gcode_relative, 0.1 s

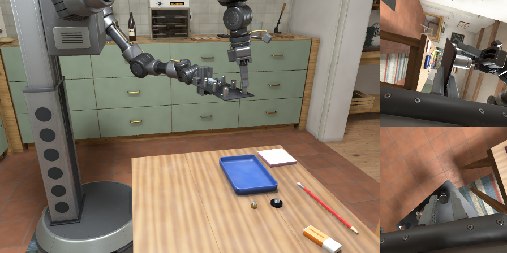R 614 -377 148, 17 -3 -98, -23 -97 -1, 28. L 547 -269 107, 27 -96 -1, 0 -1 100, 3. Camera 248 -1312 396, 17 91 -38, 98 -19 0

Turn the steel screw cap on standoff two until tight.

T1 G91 G1 X0.1 Y-0.4 Z1.1 A0.8 B2.8 C0.0 S27.6
T2 G91 G1 X0.0 Y0.0 Z0.0 A0.0 B0.0 C0.0 S0.2
